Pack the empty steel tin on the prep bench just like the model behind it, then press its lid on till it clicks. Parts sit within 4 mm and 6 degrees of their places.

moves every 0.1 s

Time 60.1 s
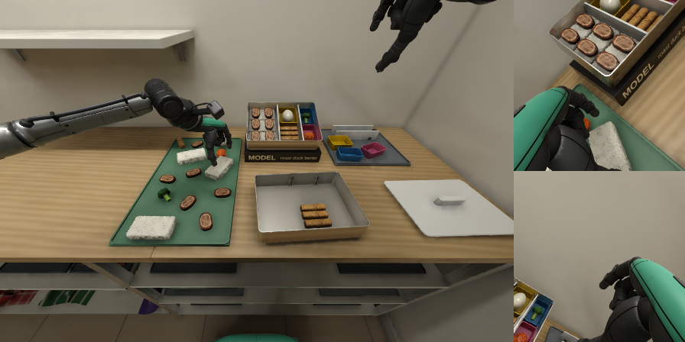C543 R553510342499581558499442581048t515504625i515590625m506543574r490540566l478539559e619532262 L470578357513599495469500405051t516498624i515408625m506456574r491460566l478461560e396534276 E500534

L449499538500475498500e497500497
L450498538501475498500e501499501
L451499537501476498500e504499504
L451500537500476498500e507500506
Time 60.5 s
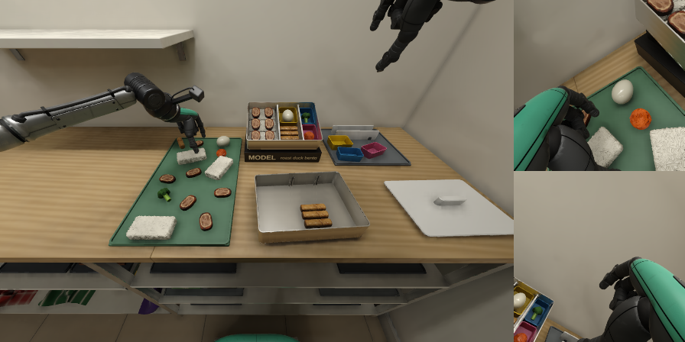C543 R553510342499581558499442581048t515504625i515590625m506543574r490540566l478539559e619532262 L449578372517599500504500400051t516498624i515408625m506456574r491460566l478461560e396534276 E500534

L451499537501475498500e509500508
L453500536501476498500e512499509
L459501531501479498500
L465499527501482499500
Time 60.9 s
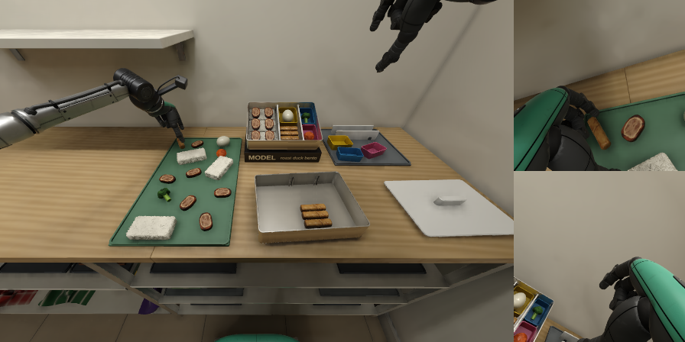C543 R553510342499581558499442581048t515504625i515590625m506543574r490540566l478539559e619532262 L429578387520598507536499407051t516498624i515408625m506456574r491460566l478461560e401534280 E500534

L473500520501486500500
L482500515501490500500
L491500508501495500500
L497500503501498500500
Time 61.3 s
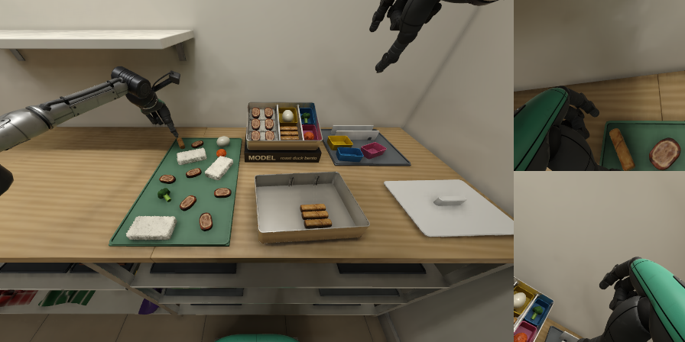C543 R553510342499581558499442581048t515504625i515590625m506543574r490540566l478539559e619532262 L421579393519598510550499414051t516498624i515408625m506456574r491460566l478461560e405534283 E500534

hold
hold
L503506500501500500500
L505513501
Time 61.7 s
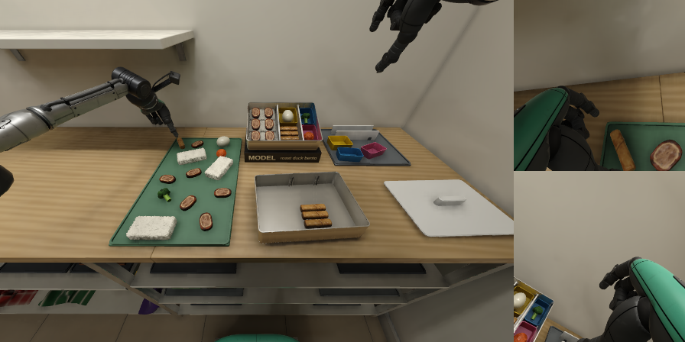C542 R553510342499581558499442581048t515504625i515590625m506543574r490540566l478539559e619532262 L421579393519597511551500414051t516498624i515408625m506456574r491460566l478461560e405535283 E500534

L504520500
L502522500
L500523500
L500521500
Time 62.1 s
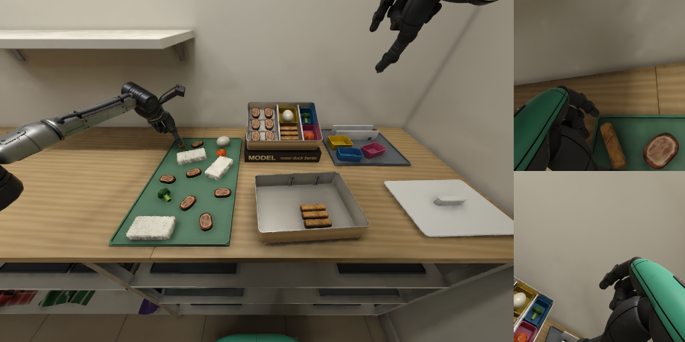C543 R553510342499581558499442581048t515504625i515590625m506543574r490540566l478539559e619532262 L422588394519597511551500414051t516498624i515408625m506456574r491460566l478461560e406538283 E500534

L500517500
L500512500
L501506500
L501502499
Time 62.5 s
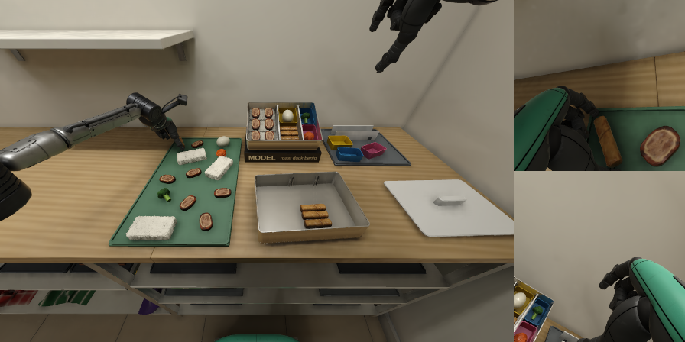C543 R553510342499581558499442581048t515504625i515590625m506543574r490540566l478539559e619532262 L422594394519597512551500414051t516498624i515408625m506456574r491460566l478461560e406541283 E500534

hold
hold
Lt500498500i500502500
Lt500495500i500505500
hold
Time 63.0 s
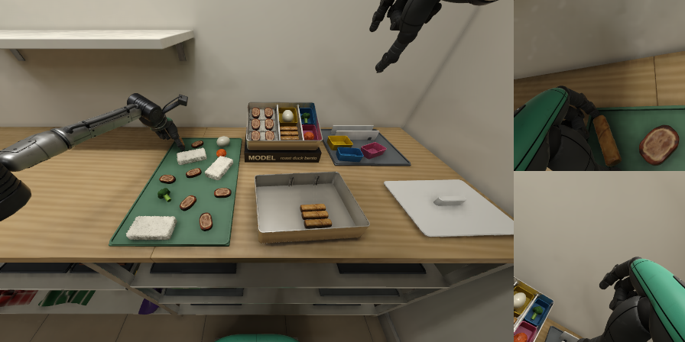C542 R553510342499581558499442581048t515504625i515590625m506543574r490540566l478539559e619532262 L422594393519597512551500414047t515495624i515411625m506456574r491460566l478461560e406541283 E500534

Lt500496500i500505500
Lt500496500i500505500
Lt500496500i500505500
Lt500499500i500501500
Lt500498500i500502500m500500499r499500499l500499499
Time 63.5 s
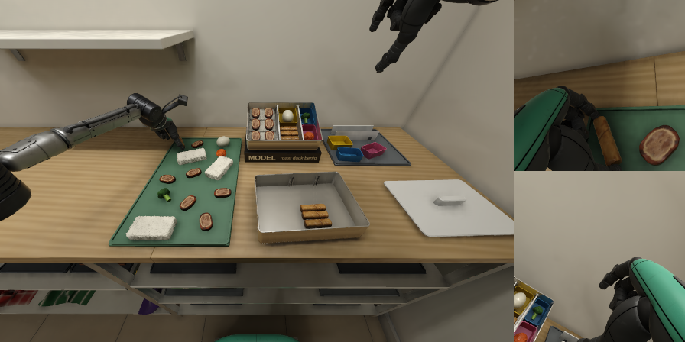C542 R553510342499581558499442581048t515504625i515590625m506543574r490540566l478539559e619532262 L422594393519597512551500414042t515493624i515415625m506456574r491460566l478461560e406541283 E500534

Lt500497500i500503500m500500497r499500498l500499498
hold
Lr500499498l501500498
Lm500500499
Lm500500499
L500498500
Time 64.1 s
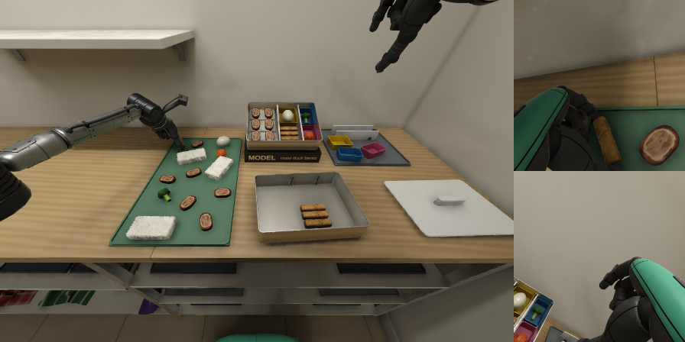C542 R553510342499581558499442581048t515504625i515590625m506543574r490540566l478539559e619532262 L422594393519597512551500414041t515492624i515415625m506456571r490459563l479460557e406541283 E500534

L500494500
L500487500e499492500
L500479500e499488501
L500473500
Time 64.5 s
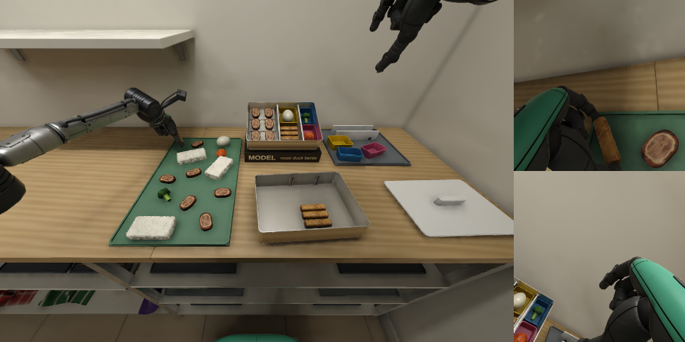C543 R553510342499581558499442581048t515504625i515590625m506543574r490540566l478539559e619532262 L422589394519597512551500414041t515492624i515416625m506456570r490459563l479460557e406538283 E500534

L500471500
L501473499500501500500
L507478494500505501500
L515481488500510500500
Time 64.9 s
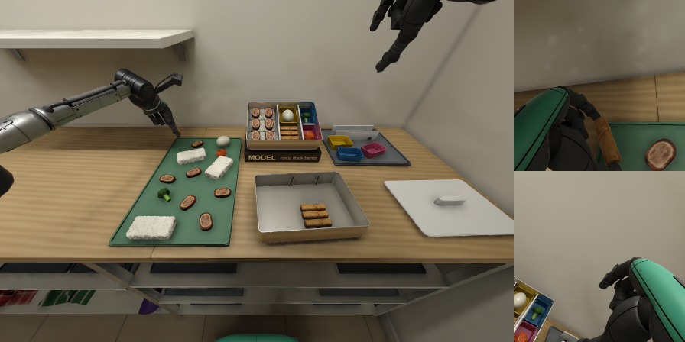C543 R553510342499581558499442581048t515504625i515590625m506543574r490540566l478539559e619532262 L423578393519597511548501413041t515492624i515416625m506456570r490459563l479460557e405534283 E500534

L526486479500515500500t499497500i500503500
L535491471500519500500
L543496465499522500500t500497500e483498486
L548499461499524500500e485499487
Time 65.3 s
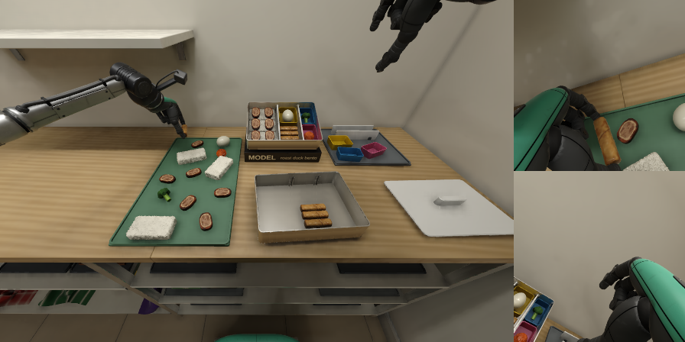C543 R553510342499581558499442581048t515504625i515590625m506543574r490540566l478539559e619532262 L437574382521598506525501403040t515492624i515416625m506456570r490459563l479460557e398533278 E500534

L551500460499525500500e488500489
L551501459499525500500e492502493
L551500459499525499500e494502494
L552500459499525499500
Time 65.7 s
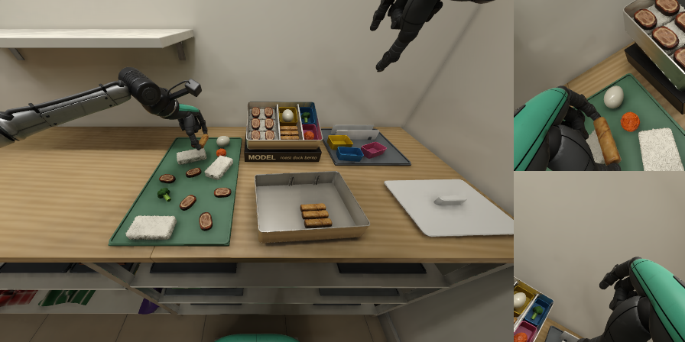C543 R553510342499581558499442581048t515504625i515590625m506543574r490540566l478539559e619532262 L457574366521598498491500400040t515491624i515416625m506456570r490459563l479460557e394534274 E500534

L552500459499526499500
L552501459499526500500
L551501459500525500500
L551501459500525500500e510500509
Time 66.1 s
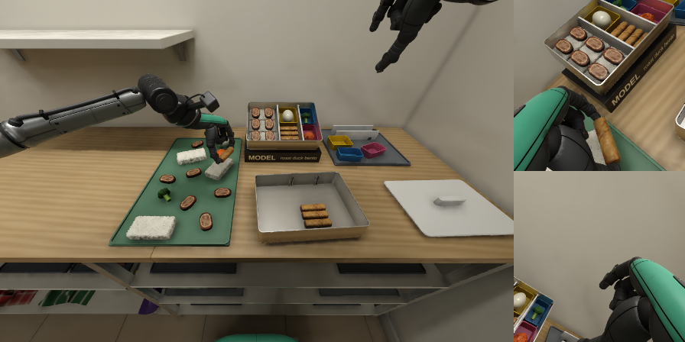C543 R553510342499581558499442581048t515504625i515590625m506543574r490540566l478539559e619532262 L479575349519598491456500410040t515491624i515416625m506456570r490459563l479460557e395535275 E500534

L551501459499525500500
L551500460499525499500
L551500460499525499500
L551500460500525500500
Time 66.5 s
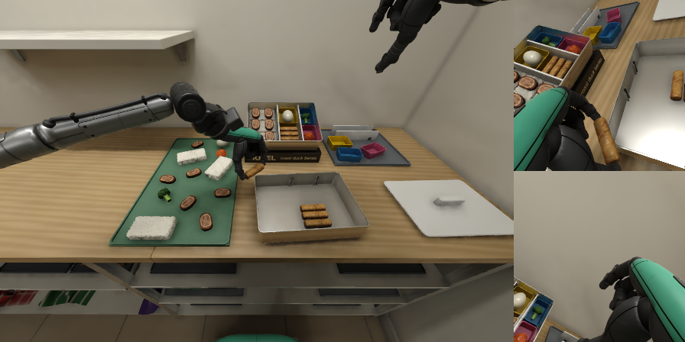C542 R553510342499581558499442581048t515504625i515590625m506543574r490540566l478539559e619532262 L500575332515598484427500431040t515491624i515416625m506456570r490459563l479460557e402536281 E500534

L551499460500525500500e529501519
L551500459499525500500e533501519
L550501459499524500500e536502518
L549501461500523499500e540504517
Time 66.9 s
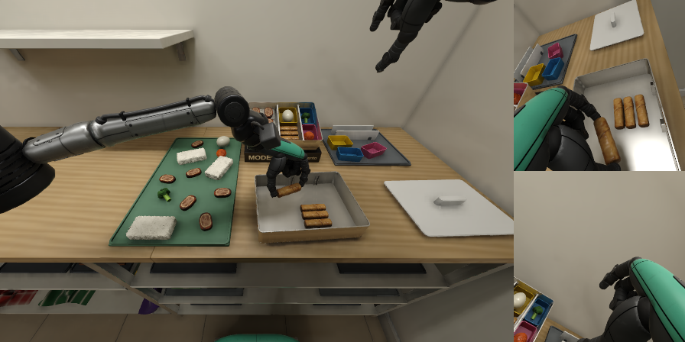C543 R553510342499581558499442581048t515504625i515590625m506543574r490540566l478539559e619532262 L521575316508598480408499461040t515491624i515417625m506456570r490459563l479460557e416537289 E500534

L544503465500521499500
L537506471500518499500
L526510479500514500500
L516513487500510500500
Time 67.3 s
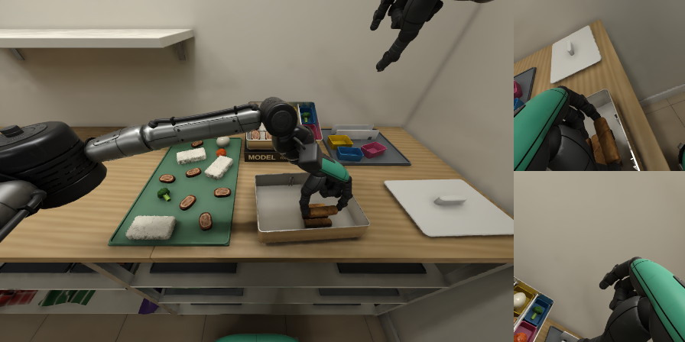C543 R553510342499581558499442581048t515504625i515590625m506543574r490540566l478539559e618532262 L536578303502598479401500487040t515491624i515417625m506456570r490459563l479460557e430539294 E500534

L507509494500505500500
L502503498500502499500
hold
hold
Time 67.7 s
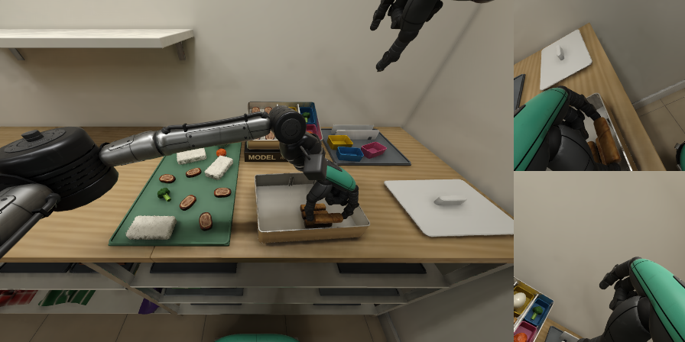C543 R553510342499581558499442581048t515504625i515590625m506543574r490540566l478539559e619532262 L538580302502598479400500492039t515491624i515417625m506456570r490459563l479460557e432541294 E500534

hold
hold
L500509500
L500519500
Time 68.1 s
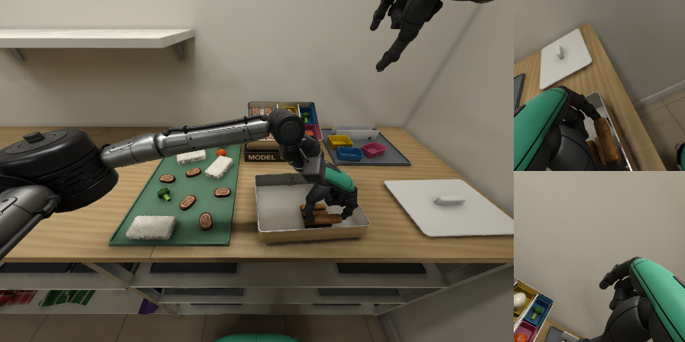C543 R553510342499581558499442581048t515504625i515590625m506543574r490540566l478539559e619532262 L538582302502598479400500492039t515491624i515417625m506456570r490459563l479460557e432542294 E500534

L500527500499499500500
L499528500e499511498
L499524500e499509498
L499516500e499506499
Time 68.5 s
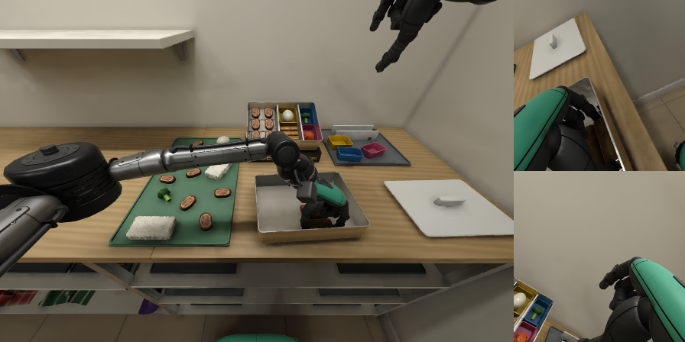C543 R553510342499581558499442581048t515504625i515590625m506543574r490540566l478539559e619532262 L538593302502597478400500491039t515491624i515417625m506456570r490459563l479460557e432547293 E500534

L500509500t500499500i500501500e500504500
Lt500501500i500499500
Lt500502500i500498500
Lt500502500i500498500
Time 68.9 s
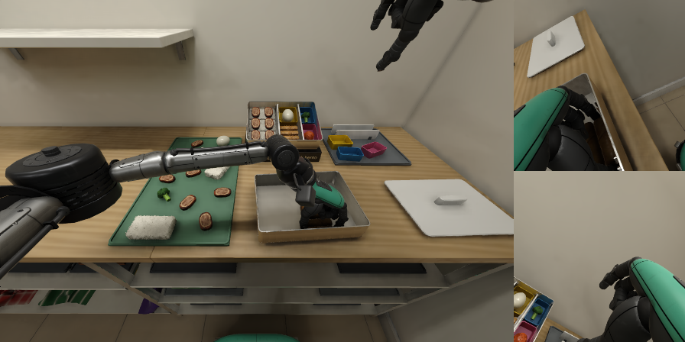C543 R553510342499581558499442581048t515504625i515590625m506543574r490540566l478539559e619532262 L538594302502597478400500491042t515492624i515415625m506456570r490459563l479460557e432547293 E500534

Lt500503500i500497500
Lt500504500i500495500m500500501r500500501
Lm500500502r500500502l500500502
Lm500500503
Lr500500502
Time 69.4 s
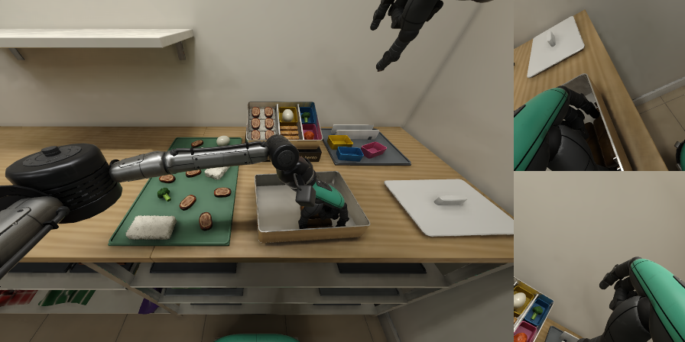C543 R553510342499581558499442581048t515504625i515590625m506543574r490540566l478539559e619532262 L538594302502598478400500491048t515496624i515410625m506456573r490459565l479461558e432547293 E500534

Lm500500502l500500501
Lr500501501
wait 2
Rt500499500i501501500m500500501
Rt500496500i502505500m499501512
Rt500490500i505509500m499510532
Rt500487499i506510500m499538547
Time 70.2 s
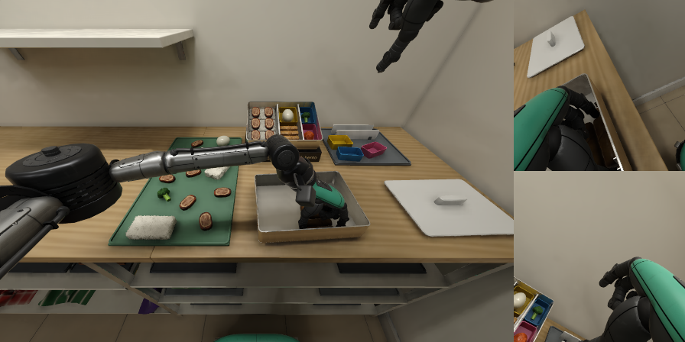C543 R553510342499581558499442581055t515499625i517595626m505544588r490540566l478539559e619532262 L538594302502598478400500491048t515496624i515410625m506457574r490460566l478461559e432547293 E500534

Rt500488498i506510499m501559538
Ri504507499m501546519
Rt500497499m501527502
Rm501512499
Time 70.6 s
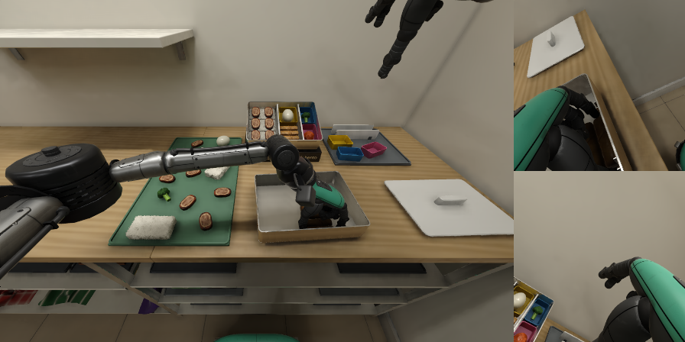C543 R553510342499581558499442581096t515488623i523606624m506599626r490540566l478539559e619532262 L538594302502598478400500491048t515496624i515410625m506457574r490460566l478461559e432547293 E500534

hold
R502502501499500500500t500509502i500497501m500495500 L500498500
R507509506497501500500t500515502i500491501m500488500 L500492500
R512519512494502500500t500516501i500489501m500488500 L500484500
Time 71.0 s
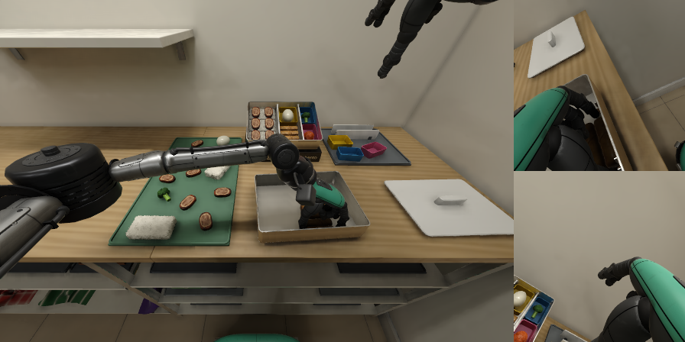C543 R554511343499582557499443582090t515495624i523602625m506599625r490540566l478539559e619533262 L538593302502597478400500491048t515496624i515410625m506457574r490460566l478461559e432547293 E500534

R516530516491502500500t500511500i500488500m500488500 L500475500
R518539518489502500500t500509500i501490500m500488500 L500470500
R520546519488502501500t500512500i500489500m500488500e504509493 L500470500
R521552521487503501500t500513500i500489500m500488500e504508493 L497473501500499500500
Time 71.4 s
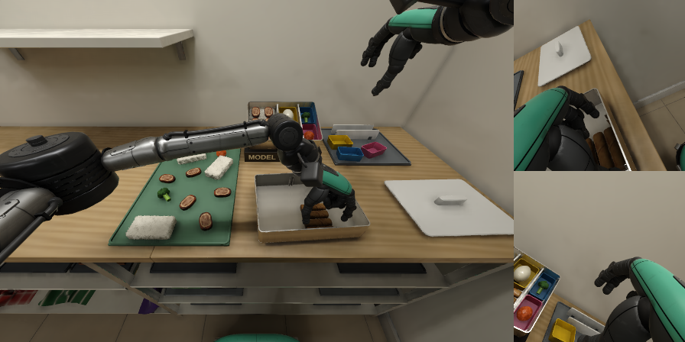C543 R561527350500590544502456590061t515510625i524587626m506584625r490540566l478539559e620536260 L538582302502598478400500491048t515496624i515410625m506457574r490460566l478461559e432542294 E500534

R523554522487503500500t500510500i500489500m500488500 L489477504500495498500
R523554522487503500500t500509500i500489500m500488500 L479479509501490496500
R521554522486502501500t500509500i500488500m500488500 L468477513503485495500e459488489
R521553522486502501500t500510500i500487500m500495500 L460472516504481494500e452485483
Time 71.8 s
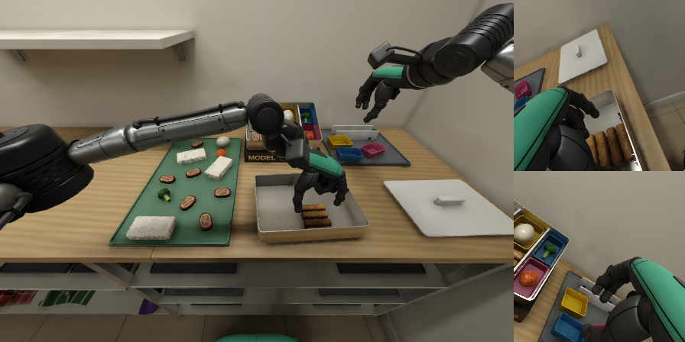C543 R571550358500597526506474596034t515522625i524573626m506569626r490540566l478539559e619540260 L531573306509598481403505478048t515496624i515410625m506456574r490460566l478461559e422538291 E500534

R522553521487503501500t500504500i500494500m500495500 L454468518505478493500e448485476
R520549519488503501500t500504500i500495500m500497500 L451465520505477493500e449486471
R517545516489502501500t500503499i500498499m500497499r500500499 L450464519506477494500
R514538514491502501500t500501500i500498500m500499500r499500500 L450465519507476494500
